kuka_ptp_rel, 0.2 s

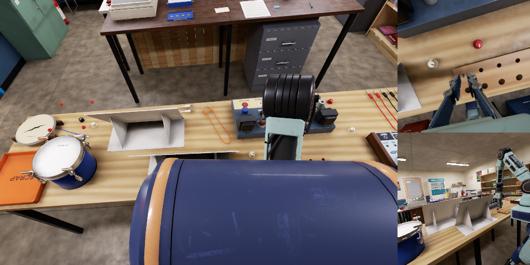R joints -6 27 -34 128 28 31 -49, 372 -154 73, 1 -1 -100, 0 -100 1, 20. Torso joints 391. Base. Camera -66 178 945, 57 2 -82, -5 -100 -6

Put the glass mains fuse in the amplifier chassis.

PTP_REL {A1 0.06, A2 0.01, A3 0.11, A4 0.16, A5 0.06, A6 -0.19, A7 -0.05}
